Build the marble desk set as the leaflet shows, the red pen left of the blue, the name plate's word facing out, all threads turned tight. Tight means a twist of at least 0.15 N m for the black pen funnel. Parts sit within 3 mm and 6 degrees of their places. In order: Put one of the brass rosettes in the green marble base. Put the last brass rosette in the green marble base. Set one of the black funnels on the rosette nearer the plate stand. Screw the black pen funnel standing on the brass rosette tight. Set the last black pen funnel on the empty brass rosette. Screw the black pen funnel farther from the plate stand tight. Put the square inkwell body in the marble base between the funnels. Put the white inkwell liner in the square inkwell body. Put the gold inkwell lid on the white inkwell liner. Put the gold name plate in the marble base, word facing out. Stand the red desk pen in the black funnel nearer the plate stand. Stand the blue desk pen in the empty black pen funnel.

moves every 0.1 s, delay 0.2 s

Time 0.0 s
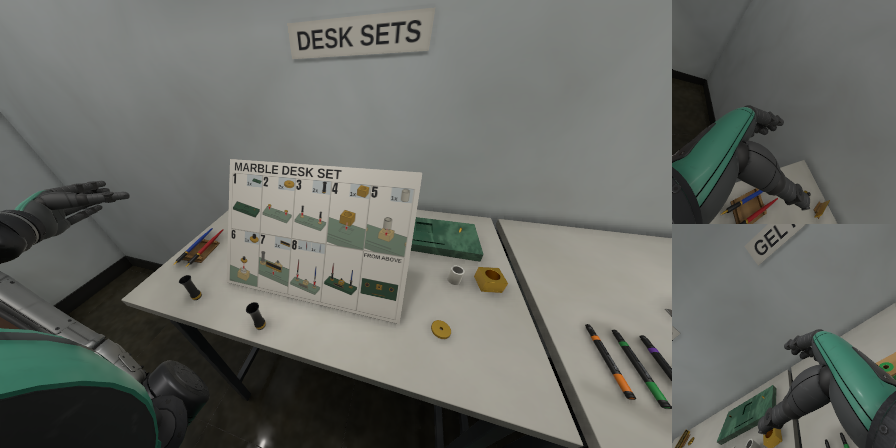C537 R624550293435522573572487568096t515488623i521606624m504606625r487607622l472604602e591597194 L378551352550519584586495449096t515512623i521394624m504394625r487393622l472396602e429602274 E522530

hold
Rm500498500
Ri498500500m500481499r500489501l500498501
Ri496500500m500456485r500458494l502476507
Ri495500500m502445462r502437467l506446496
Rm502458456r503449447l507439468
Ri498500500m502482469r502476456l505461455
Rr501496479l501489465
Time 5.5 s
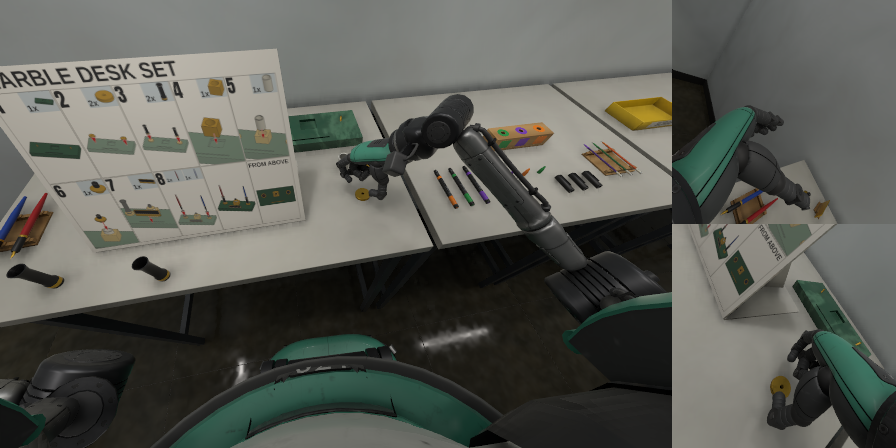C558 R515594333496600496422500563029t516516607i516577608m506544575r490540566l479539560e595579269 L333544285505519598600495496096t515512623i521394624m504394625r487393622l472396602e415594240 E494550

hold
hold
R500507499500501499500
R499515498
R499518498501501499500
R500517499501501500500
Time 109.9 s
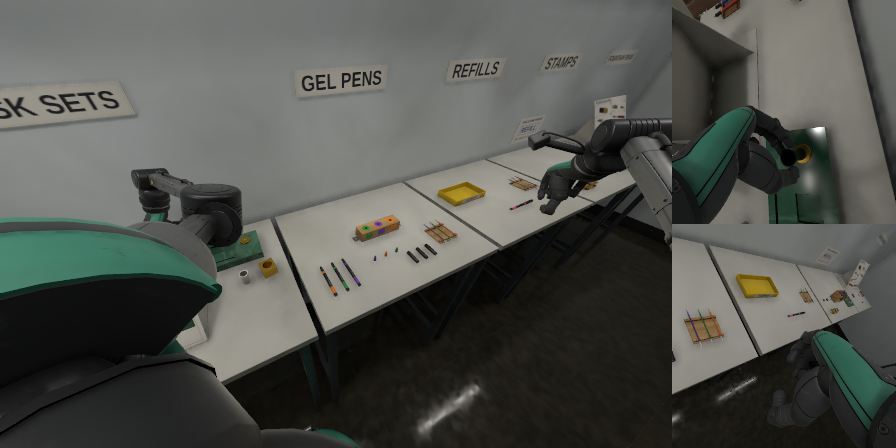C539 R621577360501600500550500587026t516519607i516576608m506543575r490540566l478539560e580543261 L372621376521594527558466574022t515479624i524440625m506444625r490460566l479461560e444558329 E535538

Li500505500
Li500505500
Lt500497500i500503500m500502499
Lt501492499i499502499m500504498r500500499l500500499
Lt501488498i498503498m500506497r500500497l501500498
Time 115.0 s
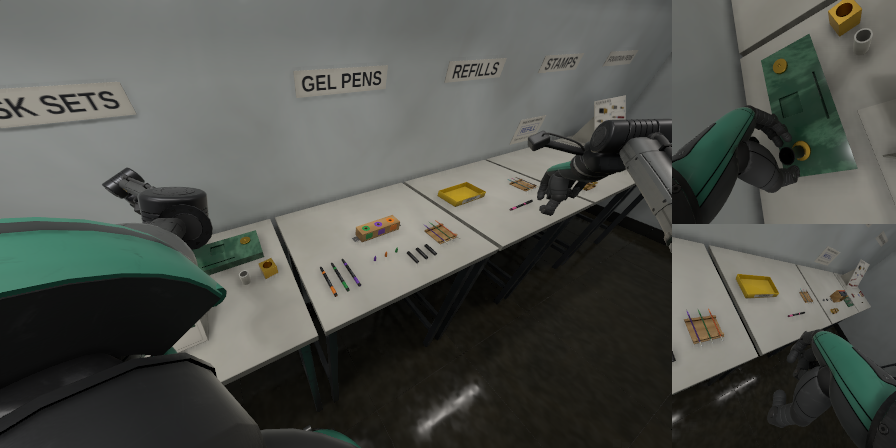C539 R621578360501600500550500587026t516519607i516576608m506543575r490540566l478539560e580543261 L373622378477594475438466430035t515478625i524428625m506428625r490460566l479461560e432557327 E535538

L496499501500449501500e520500505
L496499500500449501500e520499505
L497500499501449501500e519500504
L497500498500448501500
L497499498500448500500
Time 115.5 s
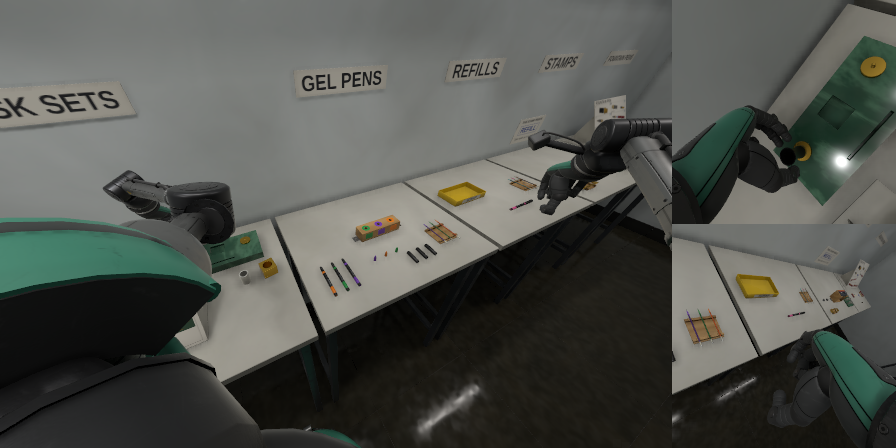C539 R621577360501600500550500587026t516519607i516576608m506543575r490540566l478539560e580543261 L372622378509594467523465409035t515478625i524428625m506428625r490460566l479461560e442557329 E535538

L497499497500449500500
L498499496500449501500
L499500496500448501500
L500500496500448500500
L500500497500450500500t500495500i500504500m500504500e497497500
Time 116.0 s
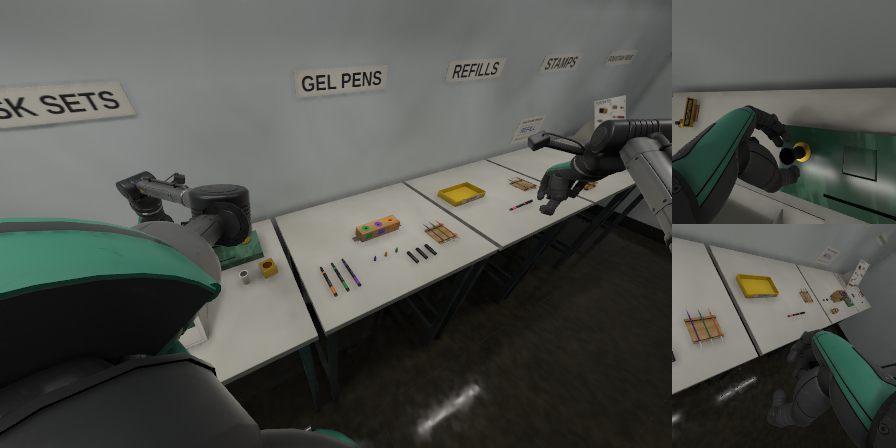C539 R621578360501600500550500587026t516519607i516576608m506543575r490540566l478539560e580543261 L372622377532594488588466468035t515478625i524428625m506428625r490460566l479461560e449559330 E535538

L500500497501453500500t500494500i500505500m500505500
L501500497501460500500t500494500i500505500
L501499497500470500500t500500499i500505500m500505500
L500499498500480500500i500505500m500505500
L499500499500490500500t500501500i500505500m500505500
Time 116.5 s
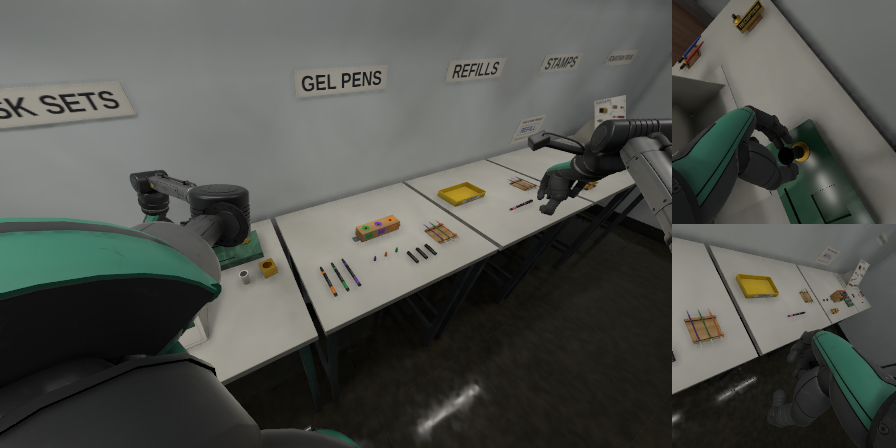C539 R621578360501600500550500587026t516519607i516576608m506543575r490540566l478539560e580543261 L372622377529594518581466548026t515474625i524433625m506433625r490460566l479461560e447559330 E535538

Li500505500m500505500
Li500505500m500505500
Li500505500m500505500
Li500505500m500505500
L500499501500504500500i500506500m500500499
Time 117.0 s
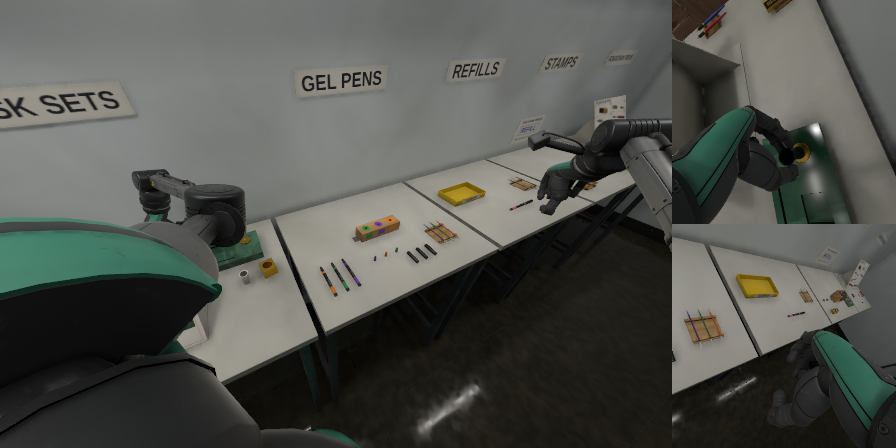C539 R621578360501600500550500587026t516519607i516576608m506543575r490540566l478539560e580543261 L372622376525594523570466562021t515476625i524441626m506440625r490460566l479461560e446559330 E535538

L500500502500511500500t501495499i500501499m500502499
L500500502500521500500t501490498i499502498m500504498r500500499l500500499
L500500503500532500500t501488497i499502498m500505498r500500497l500500497e507500501
L500500504500540500500i499504499m500506498l501500497
L500500504500546500500t499490498r500500497
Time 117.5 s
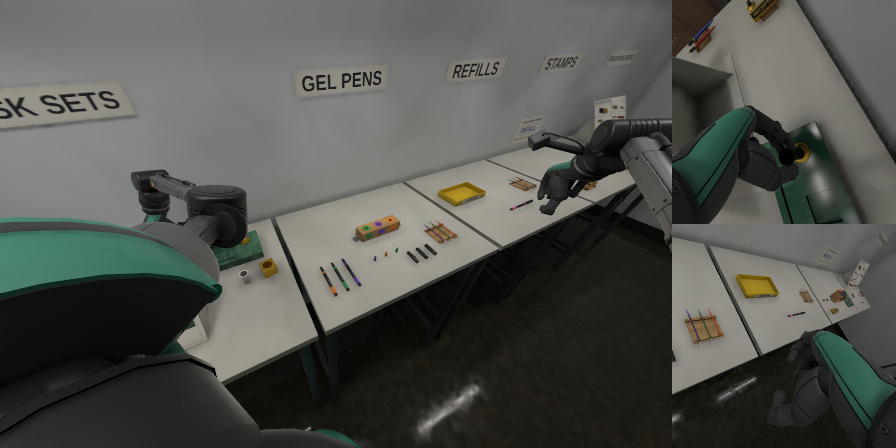C539 R621577360501600500550500587026t516519607i516576608m506543575r490540566l478539560e580543261 L372622377529594518580466550017t516475625i524444625m506441626r490460566l479461560e447559330 E535538

L500500504500550500500r500500497l501499497
L501500505500552500500t498491498r500500497e499496502
L502500504499552500500e495494502
L503500503500552500500t499490498r500500497l500500498
L503500502500552499500i499502499l500500498
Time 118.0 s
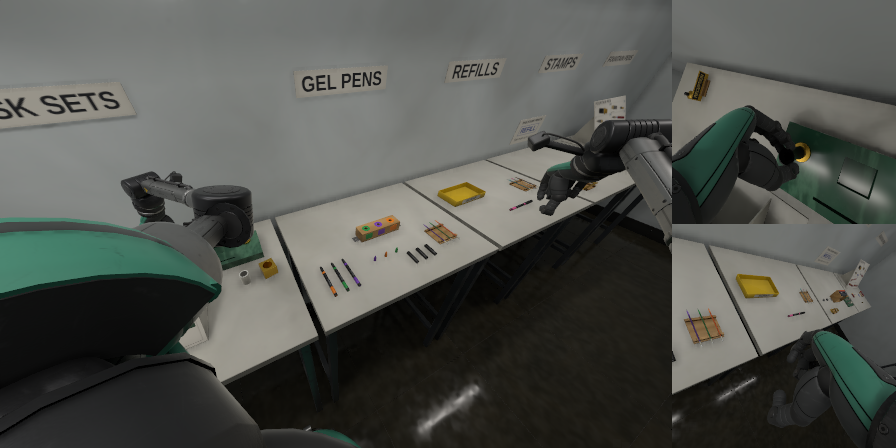C539 R621578360501600500550500587026t516519607i516576608m506543575r490540566l478539560e580543261 L372622378532594489589466471017t515474625i524444625m506441626r490460561l479460555e449559330 E535538

L503500502500552499500r500499497
L504500501500552500500l500499499
L504500500500552500500i500503499l500499499e483497498
L503500500499552500500r499499499e480496497
L503500499499552499500t499488497l500499499
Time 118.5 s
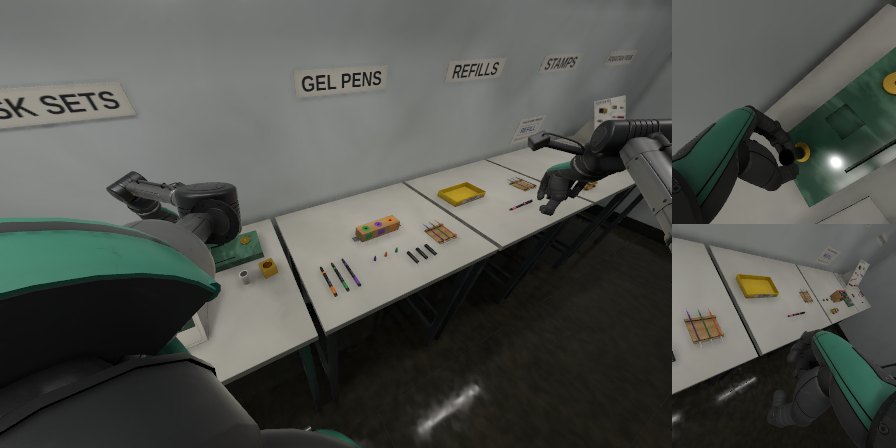C539 R621578360501600500550500587026t516519607i516576608m506543575r490540566l478539560e580543261 L373622378509594467526466410017t515475625i523444625m506442626r491459558l479460552e443558329 E535538

L503500498499552499500t498487497m499506497r499499499
L503501497500552500500t498485497i499503499m499507497r500499499
L502501497500550500500
L501500497499546500500t498486496r500498499
L500501497499540500500
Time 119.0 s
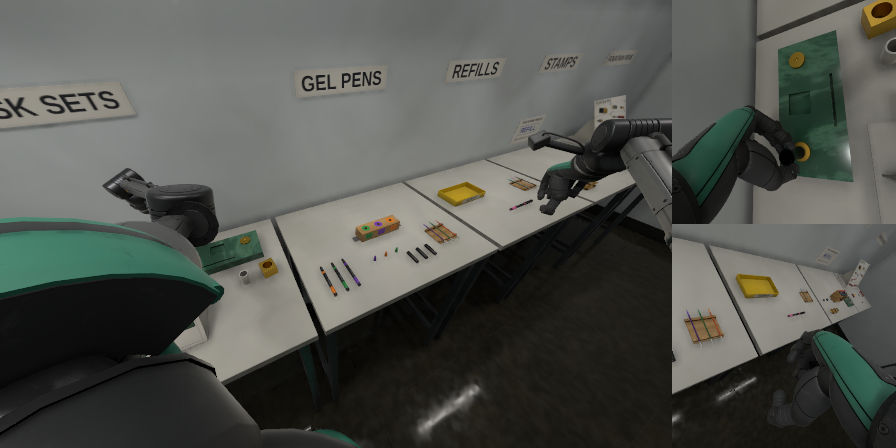C539 R621577360501600500550500587026t516519607i516576608m506543575r490540566l478539560e580543261 L374622378478594474440466428017t516475625i524445625m506442625r490458557l478458551e433557327 E535538

L500501498499530499500
L500501499499520500500t498492498i499502499m500504498
L499501500499510500500t499498500i500501500m500501500r500501500
L499500500499504500500t500501500i500499500m500499500
Lt499501500i500499500m500498500
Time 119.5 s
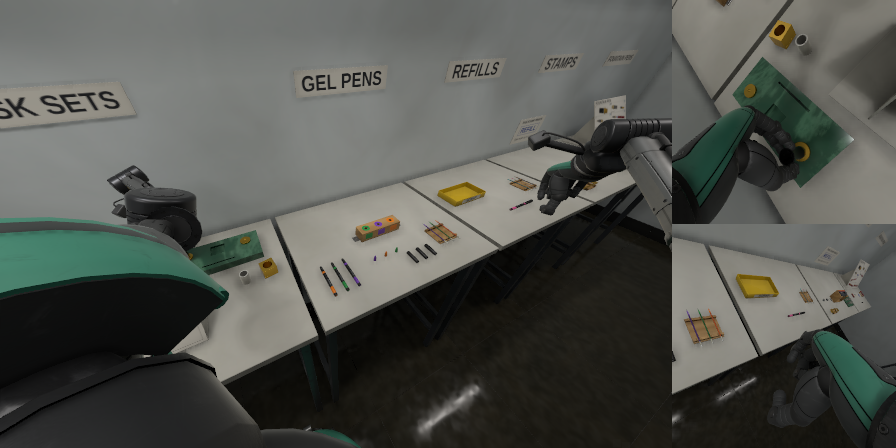C539 R621577360501600500550500587026t516519607i516576608m506543575r490540566l478539560e580543261 L374622378467594493408466479017t516474625i524444625m506442626r490457556l478458551e426557325 E535538

L500501501500500501500t499502500i500498500m500497500
Lt499502500i500497500m500496500
L500500500t499506500i500489500m500490500r500501502l500501502
Lt499506499i501484499m500490500r500501504l500501503
Lt499503500i500489500l501503504
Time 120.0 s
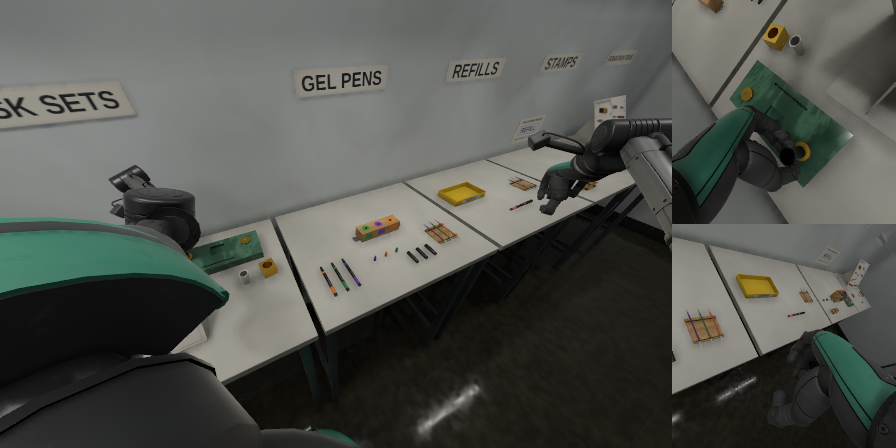C539 R621577360501600500550500587026t516519607i516576608m506543575r490540566l478539560e580543261 L374622378466594494408466483022t516477625i524441626m506439626r490458556l478458551e425557324 E535538

Lt499498500r500501506l501501505
Lt499496500i499500500l500500503
Lr500501505l500500503
L500499500500494500500i500501500r500500502e502497502
L499500501500486500500t500499500r500500502l500500502
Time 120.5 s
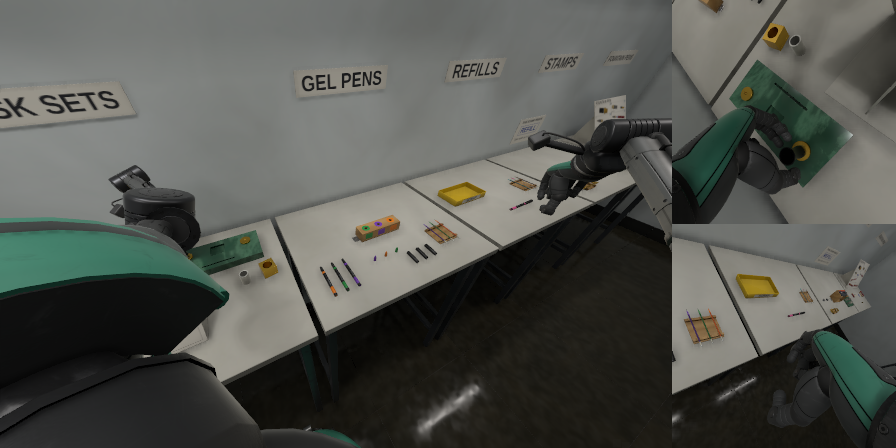C539 R621577360501600500550500587026t516519607i516576608m506543575r490540566l478539560e580543261 L374622378466594494408466483037t515480625i524428625m506429626r490460563l479461557e425557324 E535538

L499500501500476500500
L499500501500466500500
L498499503501457501500l501500501
L497499503501451501500e520499508
L497499502500448500500
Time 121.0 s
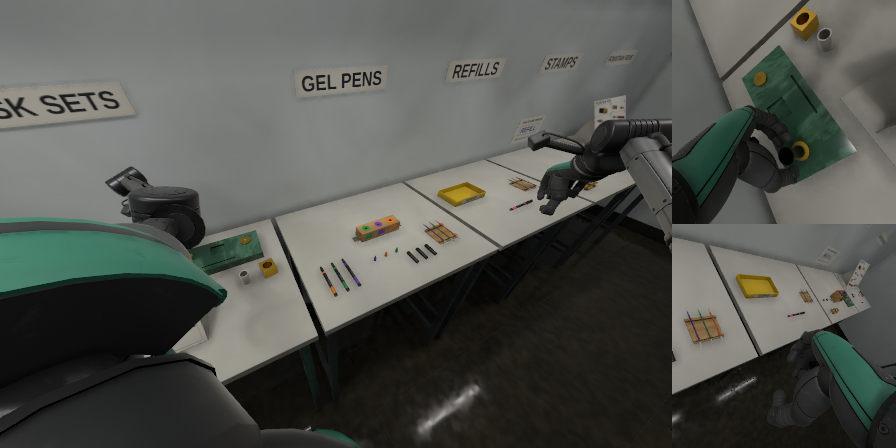C539 R621578360501600500550500587026t516519607i516576608m506543575r490540566l478539560e580543261 L374622378471594482419466452034t515478624i524429625m506429626r490460566l478460559e428557325 E535538

L497499501500448500500
L496499501500448501500
L496499501500448501500e520499505
L496500500501448501500e519499505
L496500499501448500500e519501502
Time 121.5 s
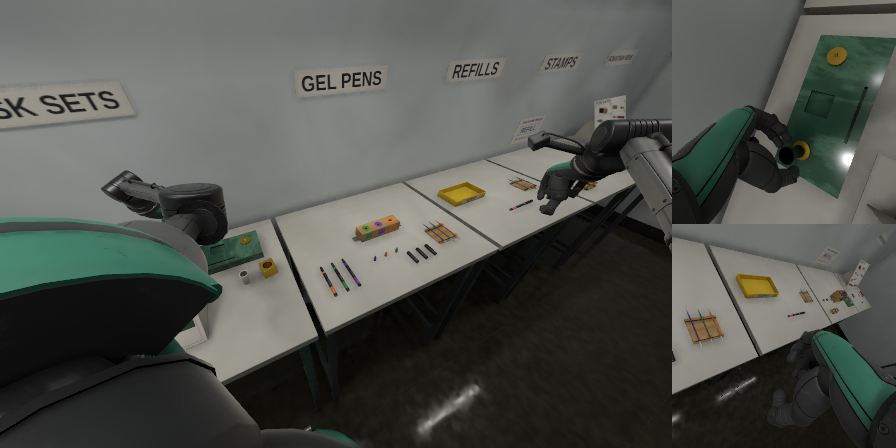C539 R621578360501600500550500587026t516519607i516576608m506543575r490540566l478539560e580543261 L373622378498594466493465406034t515478625i524429625m506429626r490460566l479461560e439557329 E535538

L497499498500448500500e515502502
L497499497500448500500
L498499497500448500500
L499499497500448501500t500499500m500501500
L499500496500450501500t500495500i500505500m500506500
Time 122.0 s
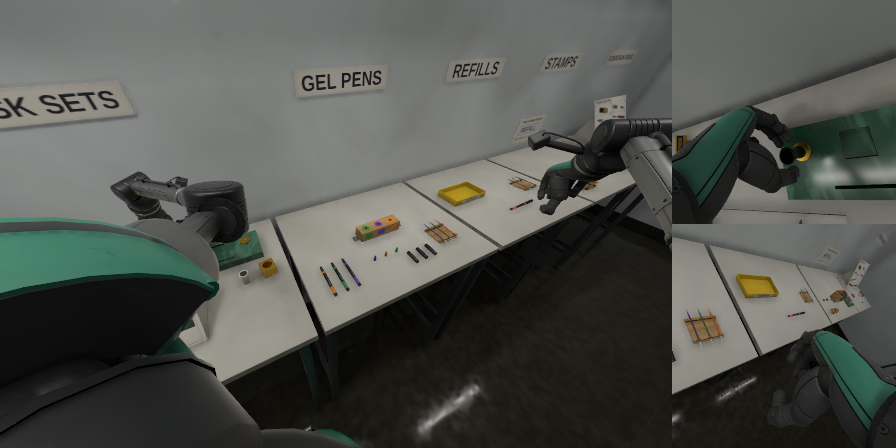C539 R621577360501600500550500587026t516519607i516576608m506543575r490540566l478539560e580543261 L372622377528594479574466442034t515478625i524429625m506429626r490460566l479461560e447557330 E535538

L500500496500454500500
L499499497500462500500t500495500i500505500m500506500
L499500498500472500500t501500500i500505500m500506500e496497500
L500500499500483500500t501500500i500505500m500506500
Li500505500m500506500
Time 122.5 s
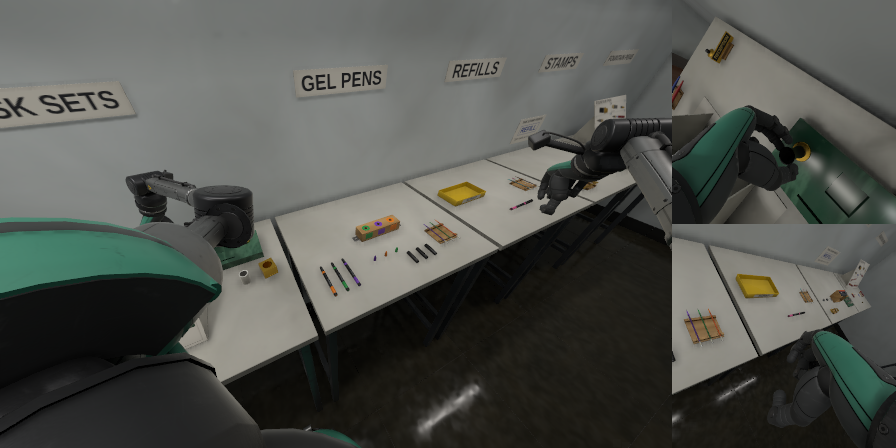C539 R621577360501600500550500587026t516519607i516576608m506543575r490540566l478539560e580543261 L372622377533594507592466520026t514475625i524434625m506435626r490460566l479461560e449559330 E535538

Li500505500m500506500
Li500505500m500506500
Li500505500m500501499
Li500506500
Li500506500
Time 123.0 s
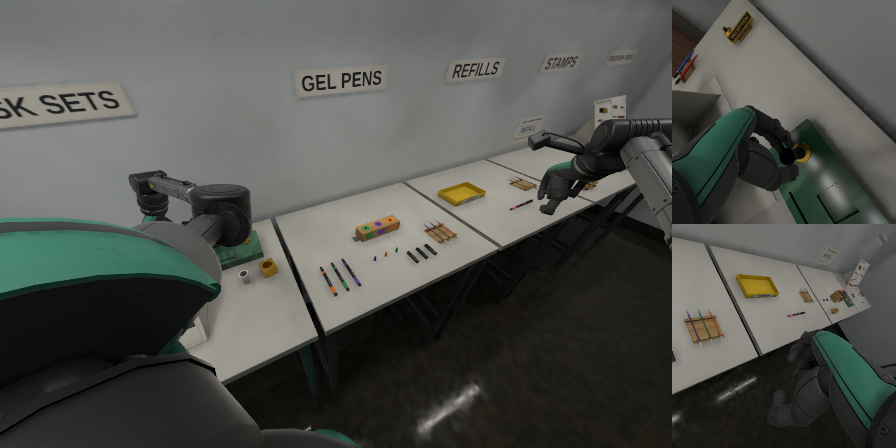C539 R621577360501600500550500587026t516519607i516576608m506543575r490540566l478539560e580543261 L372622377532594512588466533019t515476625i524441626m506442627r490460566l479461560e448559330 E535538

L502501501t501492499i499502499m500505499l500500499
Lt501488497i498503497m500507498r500500497l500500498
Lt501487497l500500497
Lt501487497i499505498m500508497r500500497
Lt501487497r500500497l501500497
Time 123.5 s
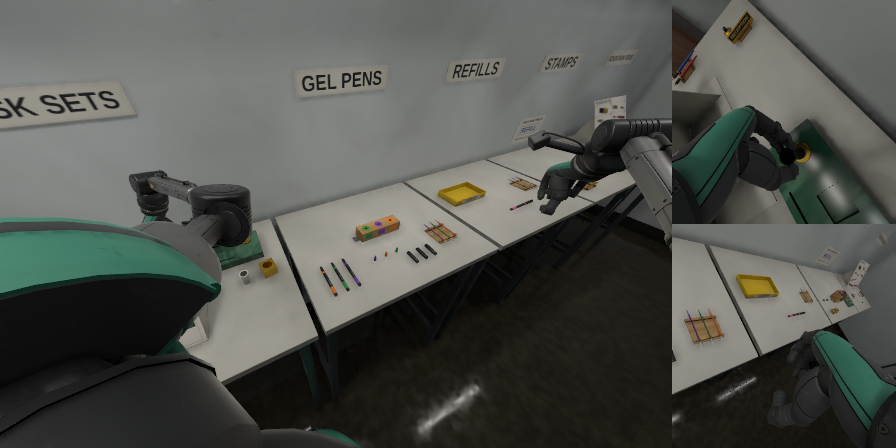C539 R621577360501600500550500587026t516519607i516576608m506543575r490540566l478539560e580543261 L372622377532594512588466533017t515475625i524444626m506442626r490460566l479461559e448559330 E535538

L501500501500502499500t501486497i499506498r500500497
L501500502500509499500r500500497l501499498
L501501503501519499500r500500497l500500498
L502501504501531499500l500500498
L502501505500541500500t499486497r500499497l500500498
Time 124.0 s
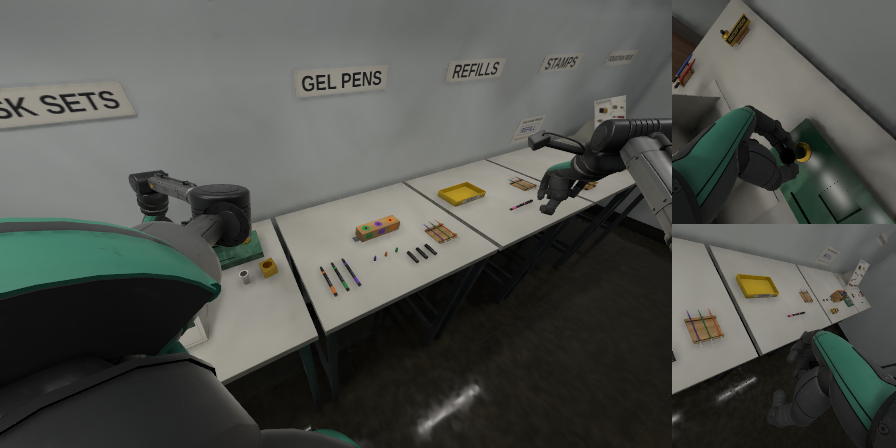C539 R621577360501600500550500587026t516519607i516576608m506543575r490540566l478539560e580543261 L372622377532594509590466528016t516474625i524444625m506442626r490460561l479460555e448559330 E535538

L503501505500549500500e501496502
L504501505500553499500
L504501505500555499500t499487497r499499499l500499499
L505501504500555499500
L506501503500555499500
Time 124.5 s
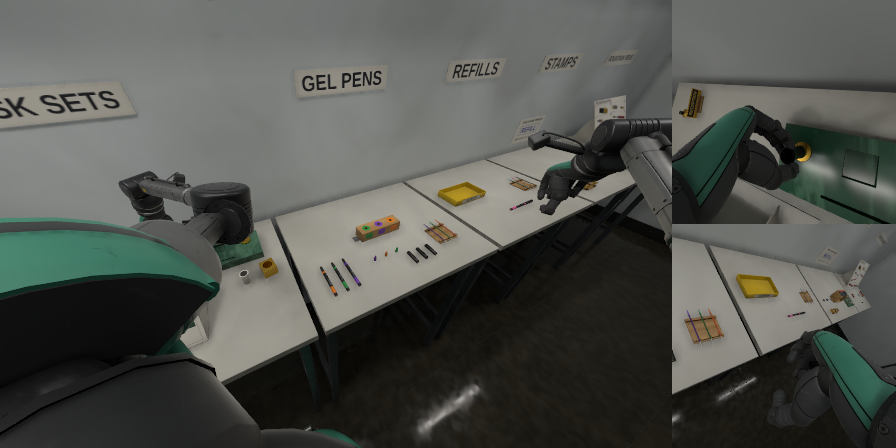C539 R621577360501600500550500587026t516519607i516576608m506543575r490540566l478539560e580543261 L372622378530594484584466458016t516474625i524443625m506442626r490459557l479460552e449558330 E535538

L506501502500555499500t499487496r500499499l500499499e484496499
L506501501500555498500e482495497
L507501500500555498500
L506501498500555498500
L506501497499554499500
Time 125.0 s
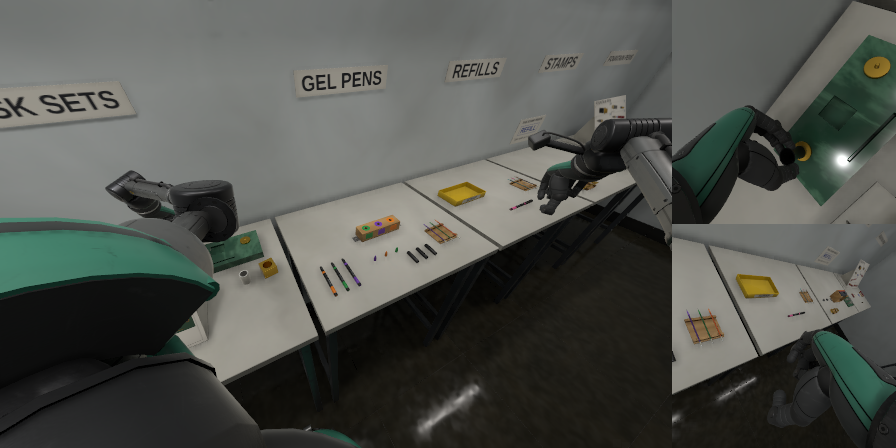C539 R621577360501600500550500587026t516519607i516576608m506543575r490540566l478539560e580543261 L373622378502594465508465407017t515475625i524444625m506442626r490458556l478458551e441556329 E535538

L505501497499550499500t500485496i499504499r500499500
L504501496499544499500
L502501496499533499500
L501501497499523499500
L501501498499512499500e495496498
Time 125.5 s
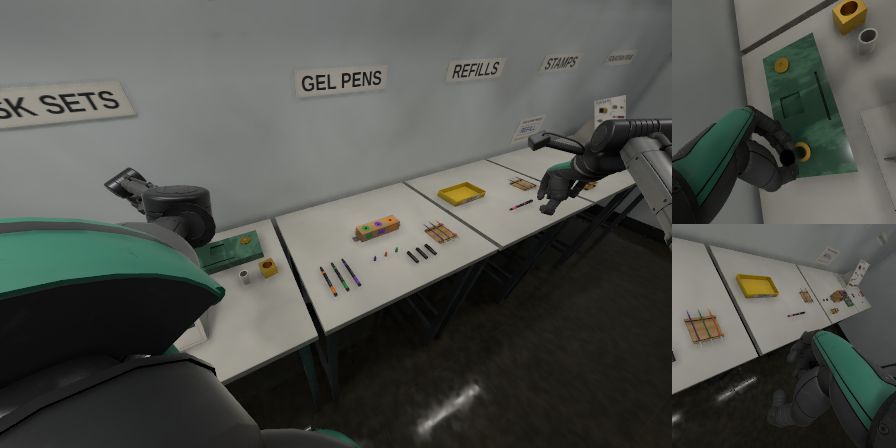C539 R621578360501600500550500587026t516519607i516576608m506543575r490540566l478539560e580543261 L374622378473594478428466439017t515476625i524445625m506443626r490457556l478458551e431557326 E535538

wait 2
Lt500485497i499502499m500506498
Lt500493499i500501500m500503499
Lt500501500i501500500m500499500
Li500499500
Lt500501500i500498500m500498500
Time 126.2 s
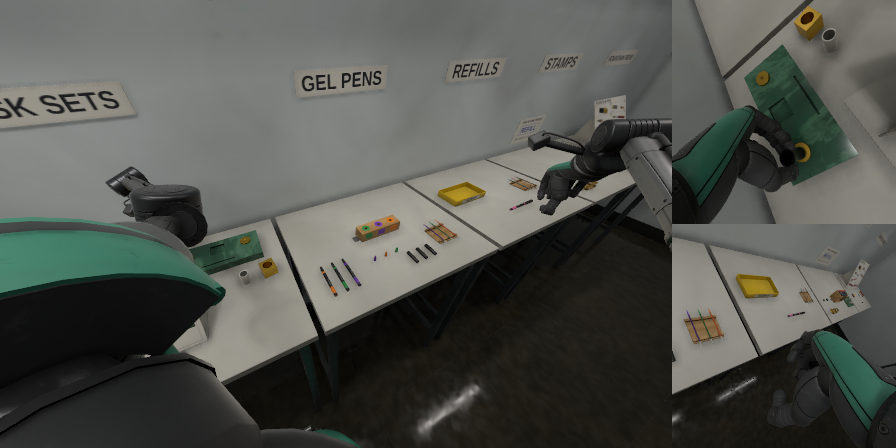C539 R621578360501600500550500587026t516519607i516576608m506543575r490540566l478539560e580543261 L374622378470594484417466456018t515477625i524445625m506444625r490457556l478458551e428556326 E535538

Lt500502500i500497500m500497500
Lt500503500i500496500m500496500
Lt500506499i500486500m500486500r500500503l500501501
Lt500503499m500488500r500501504l501502505
Lt500499500r500502507l500502504
Lt500496500l501502504
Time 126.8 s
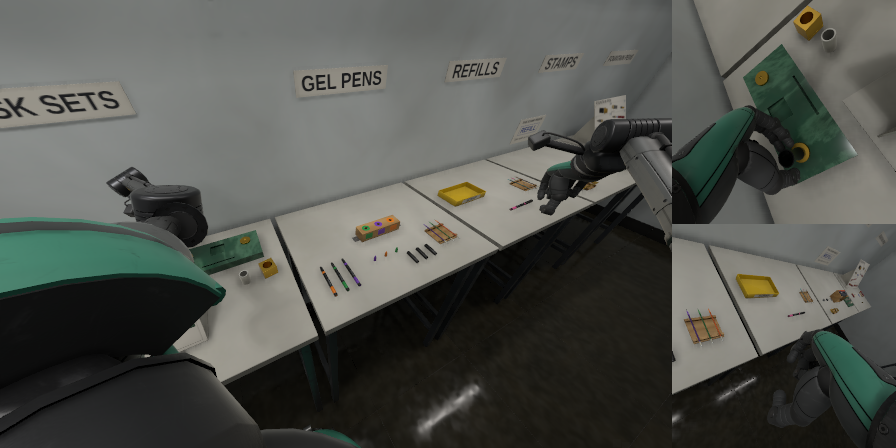C539 R621577360501600500550500587026t516519607i516576608m506543575r490540566l478539560e580543261 L374622378470594484417466456033t515482624i524435625m506434625r490457557l478459551e429556326 E535538

L499499500500496500500t500496500r500500503l500501504
L499499501501489500500r500500502l501500504
L499499501501480500500r500500502
L500500502500472500500t500499500
L499500502500466501500r500501501
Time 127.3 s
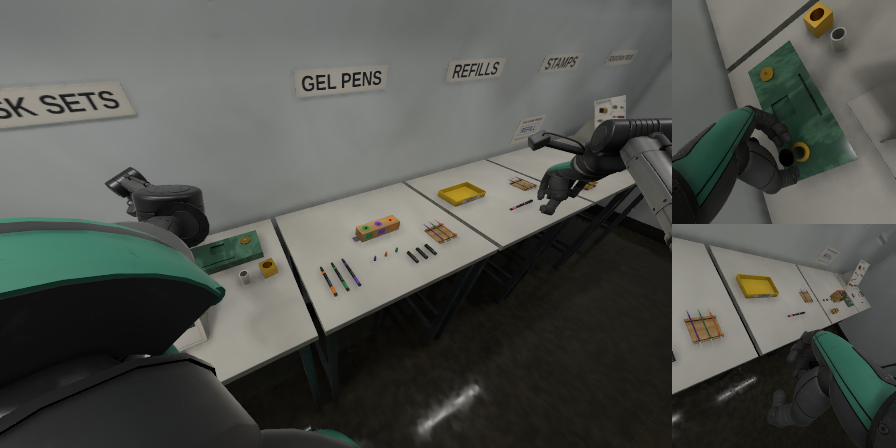C539 R621577360501600500550500587026t516519607i516576608m506543575r490540566l478539560e580543261 L374622378472594481423466447035t515479624i524429625m506429625r490459564l479461559e429556326 E535538

L498499502500461501500r500501501
L498499502500459500500e516498505
L497500501501458500500
L497500500501460501500
L497499500500464501500
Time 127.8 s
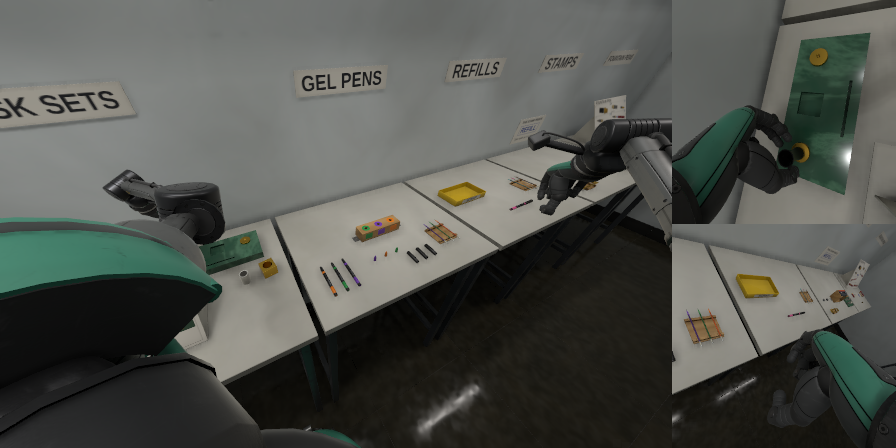C539 R621578360501600500550500587026t516519607i516576608m506543575r490540566l478539560e580543261 L374622378491594467475466409034t515478624i524429625m506428625r490460566l479461559e436557328 E535538

L498499500500471500500
L498499500500478500500m500501500
L499500500500487500500t500496500i500504500m500505500
L499500500500495500500
Lt500496500i500504500m500505500
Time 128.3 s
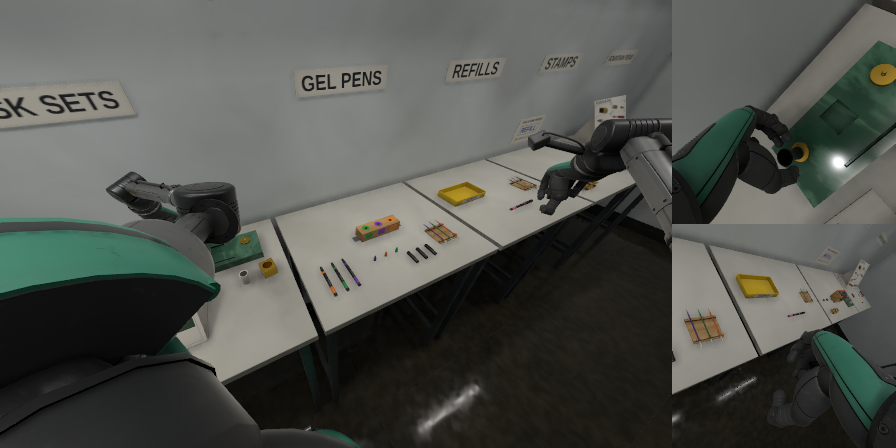C539 R621577360501600500550500587026t516519607i516576608m506543575r490540566l478539560e580543261 L373622378510594467527466410034t515478624i524429625m506429625r490460566l479461559e443557329 E535538

Lt500501500i500504500m500505500
Li500504500m500505500
Li500504500m500505500
Li500504500m500505500
Li500504500m500505500
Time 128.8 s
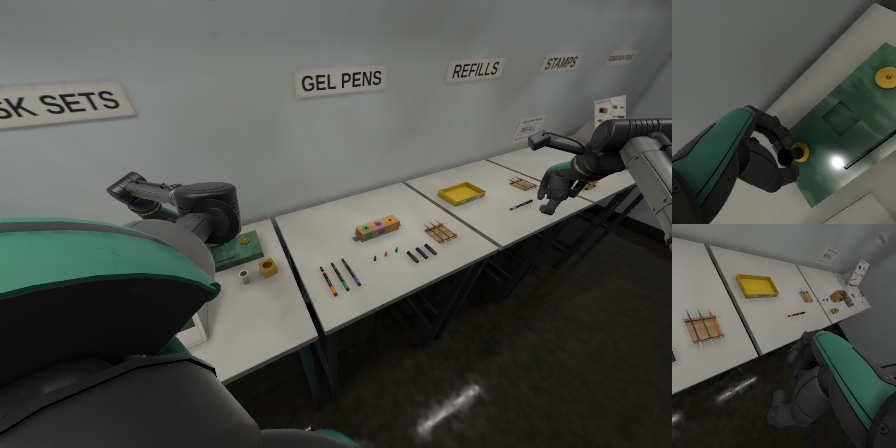C539 R621577360501600500550500587026t516519607i516576608m506543575r490540566l478539560e580543261 L373622378511594468529466410025t515477624i524436625m506437625r490460566l479461559e443557330 E535538

Li500504500m500505500
Li500504500m500500499
Li500505500m500500499
Li500505500
Li499505500
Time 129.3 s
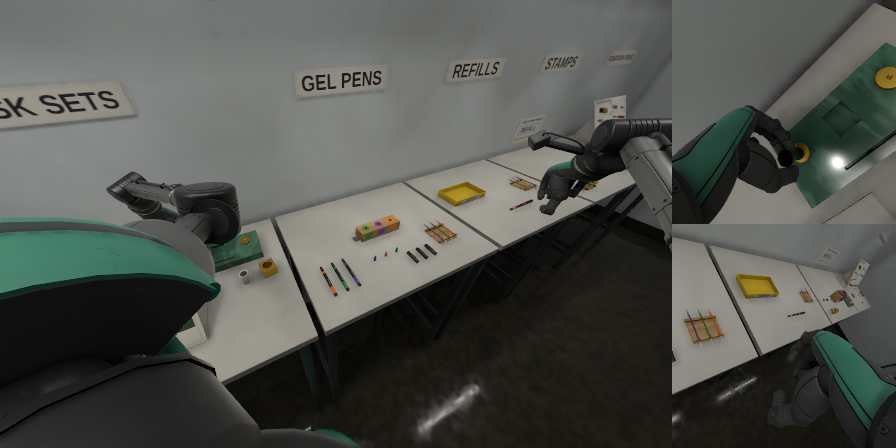C539 R621577360501600500550500587026t516519607i516576608m506543575r490540566l478539560e580543261 L373622378511594468529466410021t515477624i524442625m506441626r490460566l479461559e443557329 E535538

Li499505500
Lt501492499i499503499m500503499
Lt501484497i498506497m500507497r500500497l500500498
Lt501483496m500507497
Lt501482495i498507496m499509496r500500497l501500497
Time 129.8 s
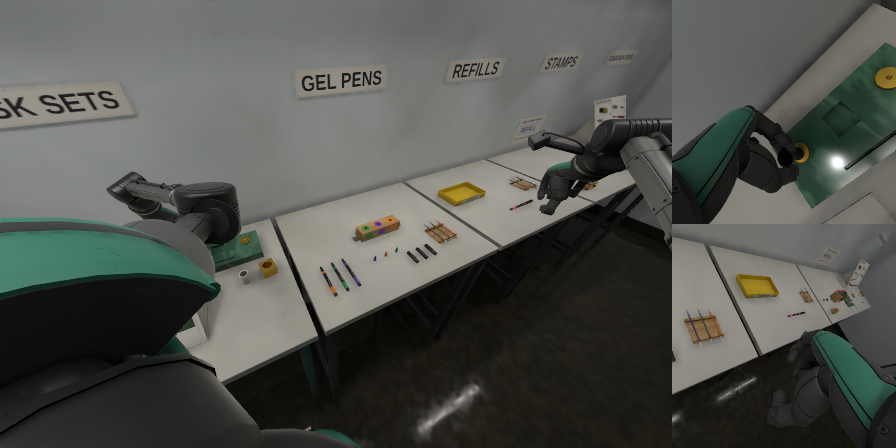C539 R621578360501600500550500587026t516519607i516576608m506543575r490540566l478539560e580543261 L373622378511594468529466410017t515475624i524447626m506441625r490460566l479461559e443557329 E535538

Lr500500497
Lr500500497l501500498
Lr500500497l500500498
hold
Lt501481494m500510495r500500497l500500498
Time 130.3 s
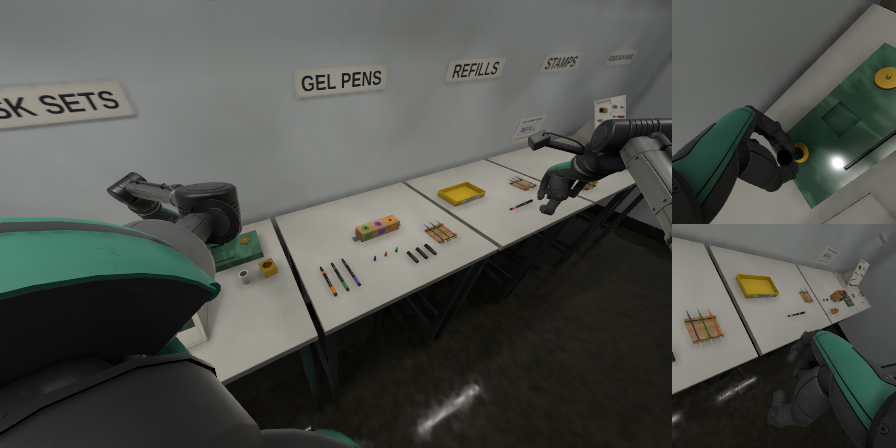C539 R621578360501600500550500587026t516519607i516576608m506543575r490540566l478539560e580543261 L373622378510594468529466410015t515474624i523447624m506441625r490460561l479461555e443557329 E535538

L500499499499505500500t501478493i498508497m500512494l500499498e498496501
L500499499499513500500t501476492i498510496m500513494r500499498l500499498
L501499499499525500500l500499498
L502499499499536500500r499499499
L502500499499544499500t499476492r499499499l500499499
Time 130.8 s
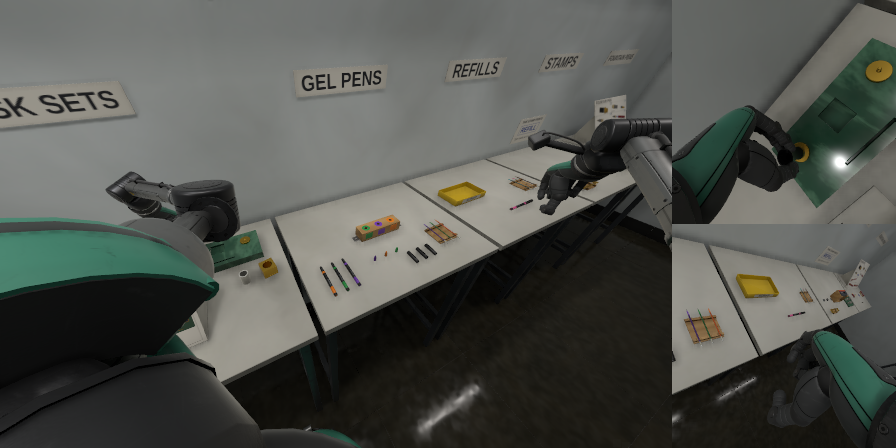C539 R621577360501600500550500587026t516519607i516576608m506543575r490540566l478539560e580543261 L373622378506594466516466407015t516473624i523447625m507440625r491460558l479460552e443556330 E535538

L502500498499550499500
L502500497499551499500e479498493
L502500497499547499500t497476492i497509496r500498499
L502500498499538499500
L501500498499529499500
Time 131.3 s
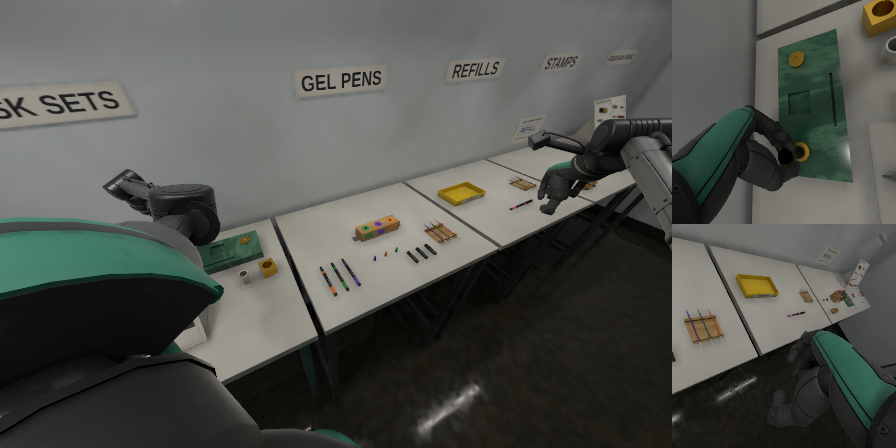C539 R621577360501600500550500587026t516519607i516576608m506543575r490540566l478539560e580543261 L374622378478594474441466427014t519473624i524447625m507441625r490459557l478459551e434557327 E535538

L500500498499518500500t492477492i498511496m499511494
L499500500500508500500
Lt491477492m499512494
L499500501
Lt490477492i498509496
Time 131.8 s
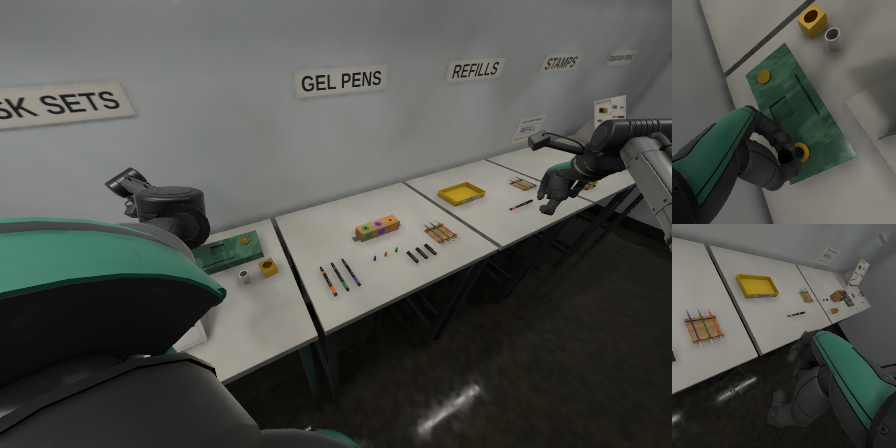C539 R621578360500600500550500587026t516519607i516576608m506543575r490540566l478539560e579543261 L374622378471594484418466453013t520472624i523447625m506442625r490457556l478458551e429557326 E535538

Lt493478492i498508496
Lt495489497i499504498m500506497
Lt501500500i500500501m500499500
Lt500501500i500499500
Lt499502500i500499500m500498500
Lt498502500i500498499m500497500
Lt499503500i500497500m500496500
Lt497508500i501486500m500490501r500501502l501502502
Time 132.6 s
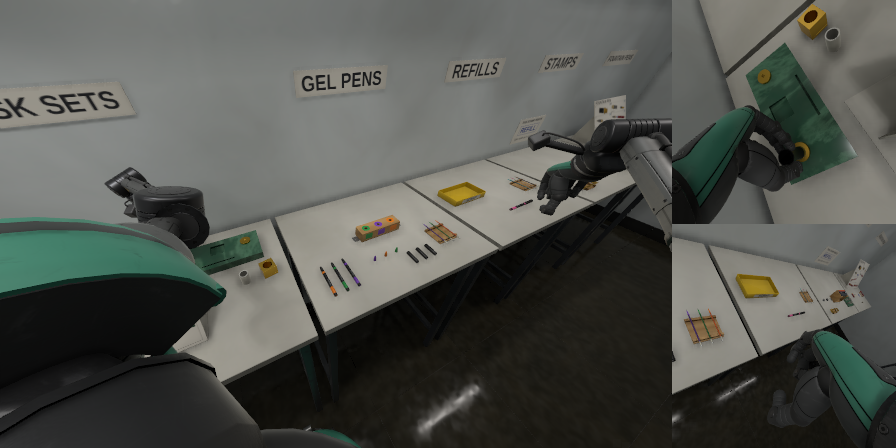C539 R621578360501600500550500587026t516519607i516576608m506543575r490540566l478539560e580543261 L374622378471594484418466453018t521475624i523444625m506440625r490457556l478458551e429557326 E535538

Lt496507500i501482500r500502506l501502506
Lt496503500i500487500m500493500r500501504
Lt497498500i499496500r500501503l500501503
L500500500500495500500t498496500r500502503l500500502
L500499500500487500500r500502504l500500502
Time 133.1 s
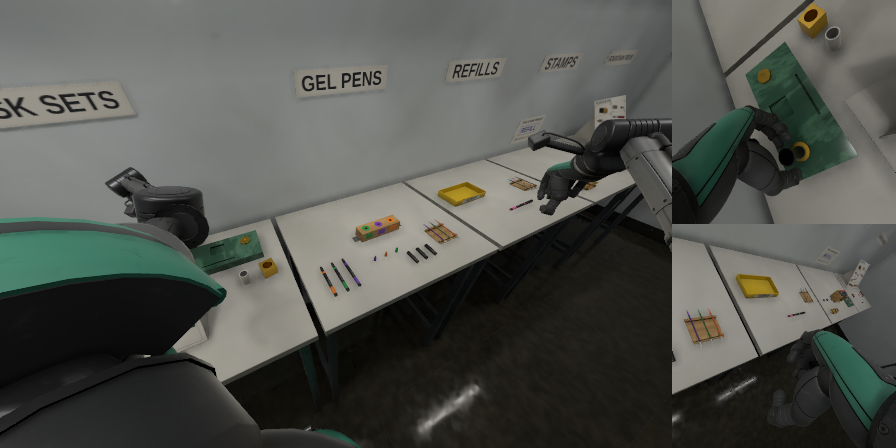C539 R621578360501600500550500587026t516519607i516576608m506543575r490540566l478539560e580543261 L374622378470594483418466453038t517482624i524427625m506430625r490459561l479461556e429557326 E535538

L500499499500477500500
L499499499500468500500r500500502l500500502e515498506
L499499500500463500500
L499500501500462500500r500499501
L498499501500467501500
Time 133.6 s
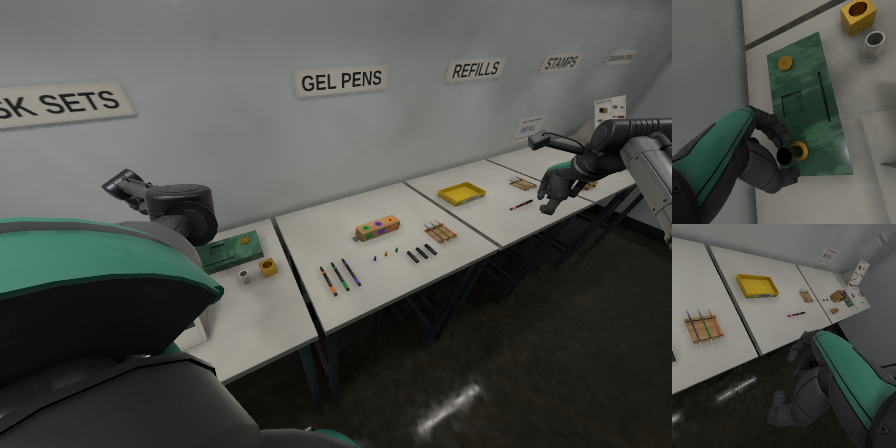C539 R621577360501600500550500587026t516519607i516576608m506543575r490540566l478539560e580543261 L374622377480594473443466425035t515478624i523429625m506429625r490461565l478461559e433557327 E535538

L498499501500475501500
L499499500500485500500t500495500i500504500m500504500
L499500500500494500500
L500500500t500495500i500504500m500504500
Lt500496500i500504500m500504500
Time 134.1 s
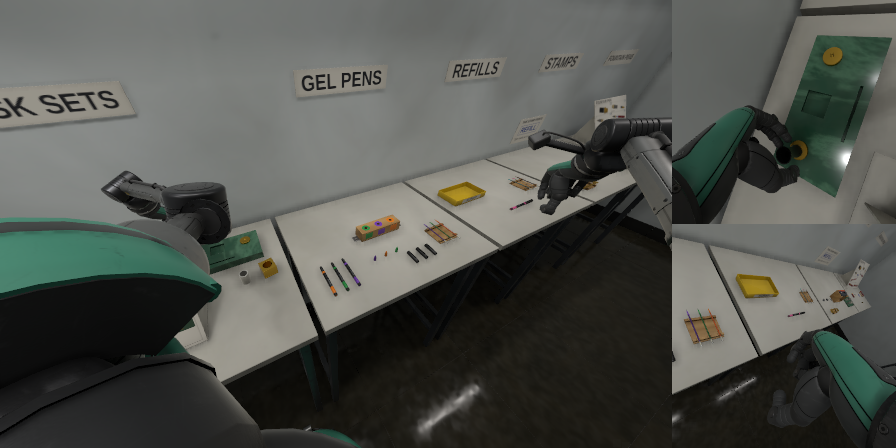C539 R621577360501600500550500587026t516519607i516576608m506543575r490540566l478539560e580543261 L374622377494594466483466408030t515476624i523431625m506431625r490460566l478461560e439557329 E535538

Lt500496500i500504500m500504500
Lt499496500i500504500m501504500
Lt499501500i500505500m501504500
Li500505500m501500500
Li500505500
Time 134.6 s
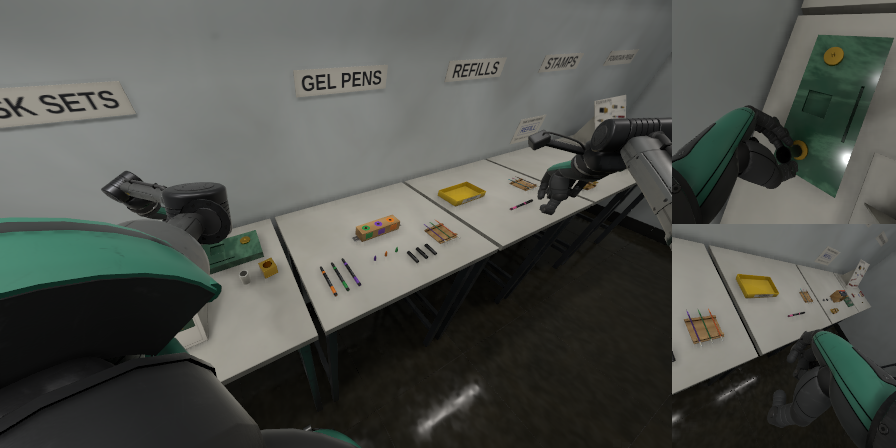C539 R621577360501600500550500587026t516519607i516576608m506543575r490540566l478539560e580543261 L374622377494594466483466408020t515471625i523437625m506436625r490460566l478461560e439557329 E535538

Li500505500m500499500
Li500505500
Lt501493499i500502499m499503499
Lt501487497i499504498m499506498r500500497l501500497
hold
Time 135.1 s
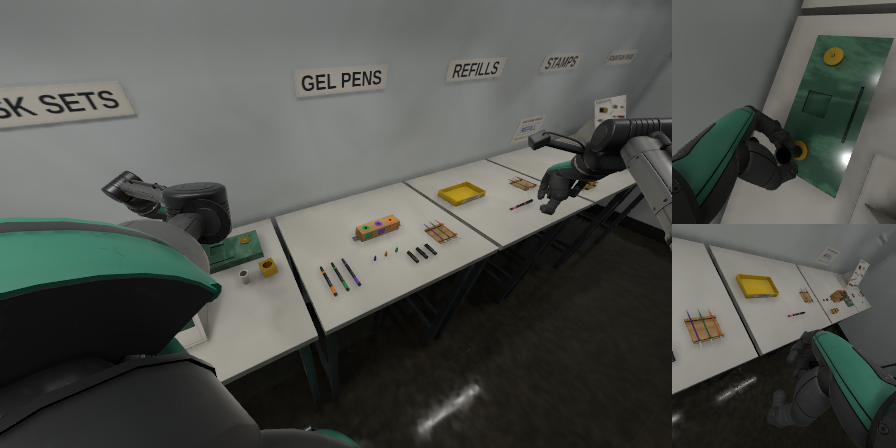C539 R621577360501600500550500587026t516519607i516576608m506543575r490540566l478539560e580543261 L374622377494594466483466408019t515473624i524443626m507435625r490460566l478461560e439557329 E535538

Lt501487496i499506497m500507497r500500497
Lt501485495i499506497m500508497r500500497l501500497
Lt501484495i499506498m500509497
Lt500483495i499506498m500510497r500500497
Lm500510496r500500497l500500498
Lt500482494l500500498
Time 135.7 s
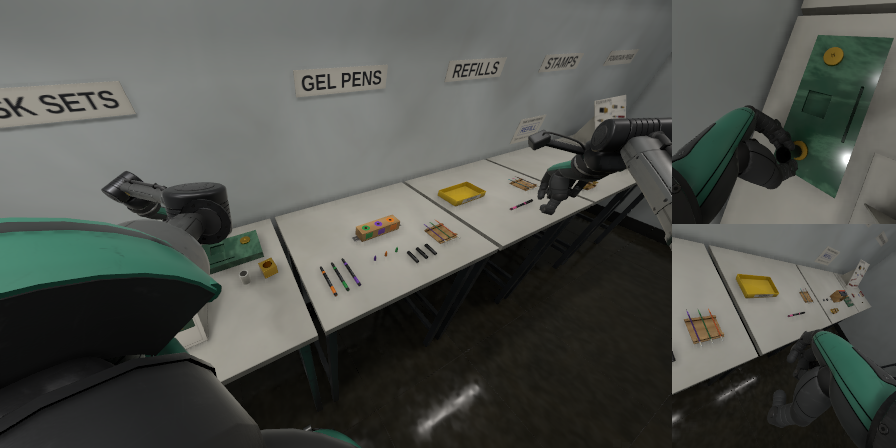C539 R621577360501600500550500587026t516519607i516576608m506543575r490540566l478539560e580543261 L374622377494594466483466408014t516470624i524444624m506436625r490460561l479461555e439557329 E535538

hold
L499499499t500480493i498507497m499511495r500499498l500499498
Lt500478492i498508497m499512495
Lt500477491m499514494
Li498508497r499499499l500499499
hold
Lt499484495i499506498m500510496
Lt500495499i500502499m500503499r501500500
